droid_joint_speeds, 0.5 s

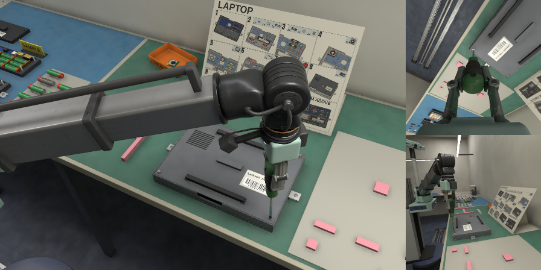R joints 65 103 183 183 0 -103 -14, 388 -732 201, 0 -1 -100, 77 63 0, 31. Torso joints 577. Base. Camera -59 -847 820, 58 35 -74, 46 -88 -6

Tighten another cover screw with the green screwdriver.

[-0.01, 0.00, 0.003, 0.003, 0.00, 0.00, 2.24, 0.78, 0.000, 0.000, 0.000, 0.000]
